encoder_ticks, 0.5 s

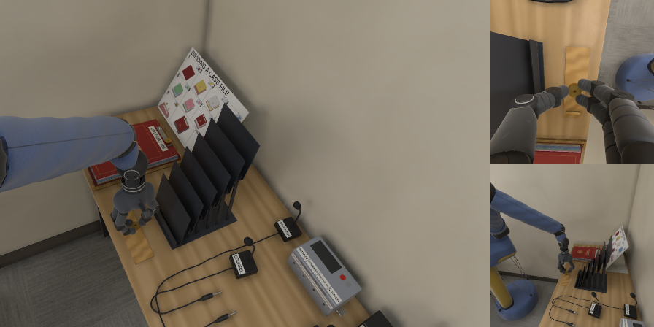R joints 18 130 -55 119 -46 20 -21, 314 -790 87, 0 0 -100, -53 85 1, 13, tips 0 -17 176, 15 19 178, -15 17 177. Torso joints 576. Base. Camera -248 -946 1014, 67 -13 -73, -1 -98 18
2254,3531,1426,3404,1525,2272,1811,13,0,-17,176,15,19,178,-15,17,177,576,0,0,2048

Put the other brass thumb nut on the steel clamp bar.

2144,3472,1644,3388,1451,2277,1917,1,0,-8,173,15,11,175,-15,12,175,575,0,0,2048
